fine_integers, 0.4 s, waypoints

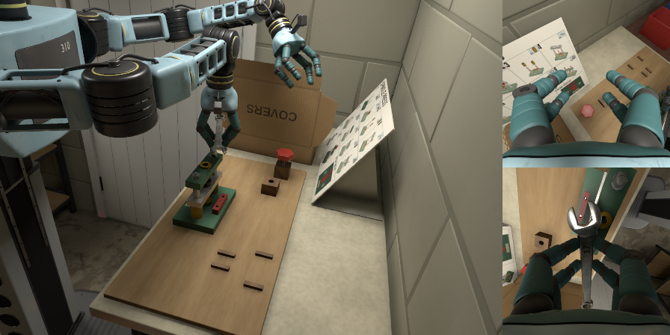R 441 88 1048, 1 0 -100, -99 -14 -1, 14, tips 18 -14 130, 19 16 131, -19 14 131, -19 -13 131. L 634 237 1173, 49 -59 -64, -77 -64 0, 53, tips 19 35 131, 19 -34 131, -19 -34 131, -19 34 131. Base. Camera 563 -669 1443, -4 85 -52, 99 9 7
44126,8810,104772,-23643,20578,-43,1410,1846,-1435,13003,1857,1595,13087,-1857,1440,13053,-1857,-1322,13053,63396,23655,117278,23163,-10808,10869,5288,1857,3469,13068,1857,-3438,13090,-1857,-3424,13143,-1857,3403,13082,0,0,0

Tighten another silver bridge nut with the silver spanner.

40977,2717,105118,-30268,8440,69,0,1880,683,11960,1857,-1871,10998,-1857,-2030,10797,-1857,1874,11056,63414,23655,117264,23174,-10807,10860,5346,1857,3492,13070,1857,-3488,13063,-1857,-3469,13099,-1857,3453,13055,1,1,-1
